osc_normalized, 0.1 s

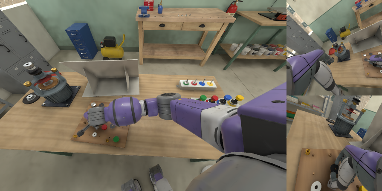R 450 153 17, -7 15 -99, 92 40 0, 15, tips 17 26 106, 17 67 107, 6 44 72, -10 40 64. L 339 383 429, 0 0 -100, -100 0 0, 96, tips 15 12 123, 21 -106 124, 4 -106 125, -12 -107 122. Base. Head -24 53. Camera 146 -30 566, 55 -25 -80, -41 -91 0

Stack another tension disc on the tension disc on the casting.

[-0.001, -0.002, 0.010, 0.000, 0.000, 0.000, 1.00, 0.000, 0.000, 0.000, 0.000, 0.000, 0.000, 0.000, 0.000, -0.012, 0.000, 0.000, -0.011, 0.000, 0.000, 0.000, 0.000, 0.000, 0.000, -1.00, 0.000, 0.000, 0.000, 0.000, 0.000, 0.000, 0.000, 0.000, 0.000, 0.000, 0.000, 0.000, 0.000, 0.000, 0.000, 0.000, 0.000]
